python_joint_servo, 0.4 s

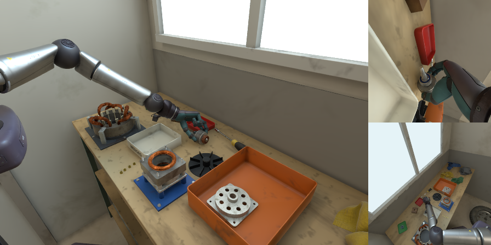R joints -33 90 -53 76 9 -3 9, 707 -107 855, 9 -70 -71, 99 13 0, 50, tips 14 15 124, 24 80 125, 6 80 125, -10 43 56, -22 42 51. Torso joints 798. Base. Camera 221 -652 1360, 51 69 -51, 78 -62 -5
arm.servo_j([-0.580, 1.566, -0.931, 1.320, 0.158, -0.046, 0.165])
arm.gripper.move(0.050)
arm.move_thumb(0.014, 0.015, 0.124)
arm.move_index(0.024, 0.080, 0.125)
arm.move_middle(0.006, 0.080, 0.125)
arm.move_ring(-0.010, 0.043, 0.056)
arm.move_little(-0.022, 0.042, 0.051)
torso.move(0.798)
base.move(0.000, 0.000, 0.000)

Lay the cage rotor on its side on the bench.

arm.servo_j([-0.576, 1.563, -0.928, 1.321, 0.155, -0.047, 0.163])
arm.gripper.move(0.051)
arm.move_thumb(0.014, 0.012, 0.124)
arm.move_index(0.024, 0.082, 0.125)
arm.move_middle(0.006, 0.082, 0.125)
arm.move_little(-0.021, 0.041, 0.051)
